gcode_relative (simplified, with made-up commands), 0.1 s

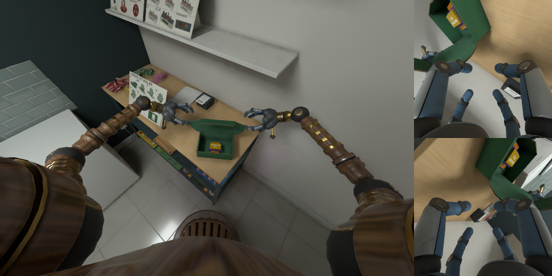R 739 -217 175, 28 77 -58, 26 52 81, 80, tips 0 -50 179, 48 -1 178, 0 49 179, -50 0 179. L 748 192 176, 25 -78 -57, -24 53 -82, 80, tips 0 50 179, 48 1 178, 0 -50 179, -50 0 179. Base. Head 5 55. Camera 109 6 861, 57 5 -82, 9 -100 0

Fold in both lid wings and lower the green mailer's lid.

T1 G91 G1 X-2.9 Y1.3 Z0.2 A-0.1 B-0.4 C0.0 S79.9
T2 G91 G1 X-3.3 Y-1.5 Z0.5 A0.1 B-0.4 C-0.2 S79.3
